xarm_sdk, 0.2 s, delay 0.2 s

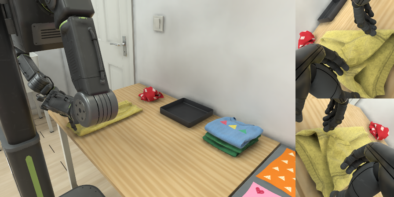R 119 -12 814, 8 4 -100, 90 43 9, 40, tips 12 13 104, 18 66 105, 3 66 106, -11 66 102, -24 67 92. L 132 106 817, 8 -4 -100, -89 46 -9, 40, tips 13 -13 105, 18 -66 105, 3 -66 105, -11 -66 102, -23 -67 92. Base. Camera -183 -818 1311, 60 68 -42, 75 -66 -1
right.set_servo_cartesian([119.1, -11.5, 813.5, 174.9, -0.1, 115.3])
right.set_gripper_position(420)
right.move_thumb(12.0, 13.4, 104.4)
right.move_index(17.7, 65.6, 105.2)
right.move_middle(3.2, 66.0, 105.6)
right.move_ring(-10.9, 66.0, 102.3)
right.move_little(-23.6, 67.1, 91.8)
left.set_servo_cartesian([131.8, 105.6, 817.2, -175.0, 0.0, -117.3])
left.set_gripper_position(425)
left.move_thumb(12.6, -13.0, 104.7)
left.move_index(17.9, -65.8, 105.4)
left.move_middle(3.0, -66.0, 105.3)
left.move_ring(-10.9, -66.2, 102.4)
left.move_little(-23.4, -67.3, 91.7)
base.move(0.0, 0.0, 0.0)

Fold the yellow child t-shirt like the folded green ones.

right.set_servo_cartesian([117.7, -10.9, 801.4, 175.0, -0.1, 115.3])
right.set_gripper_position(422)
right.move_thumb(12.2, 13.8, 104.4)
right.move_index(17.7, 65.4, 105.3)
right.move_middle(3.3, 66.1, 105.5)
right.move_ring(-10.8, 66.6, 102.3)
right.move_little(-23.5, 67.3, 91.8)
left.set_servo_cartesian([119.7, 98.6, 802.1, -175.0, 0.0, -117.3])
left.set_gripper_position(424)
left.move_thumb(12.2, -13.7, 104.7)
left.move_index(17.9, -66.0, 105.4)
left.move_ring(-10.9, -66.3, 102.5)
left.move_little(-23.3, -67.1, 91.7)
base.move(-0.1, 0.0, 0.0)
